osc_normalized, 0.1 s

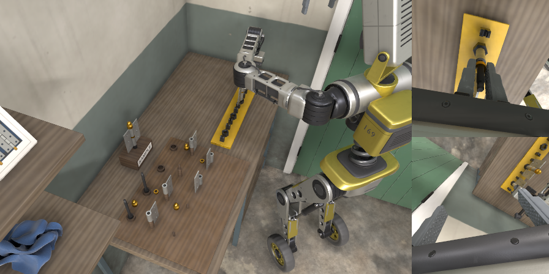R 404 -5 477, 0 0 -100, 0 100 0, 110. L 560 157 105, 0 0 -100, -72 -70 0, 16. Base. Camera -488 846 1082, 59 -26 -76, -40 -92 0

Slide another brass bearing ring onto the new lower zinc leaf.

[0.000, 0.000, 0.000, 0.000, 0.000, 0.000, -1.00, 0.000, 0.000, -0.023, 0.000, 0.000, 0.000, 1.00, 0.000, 0.000, 0.000]
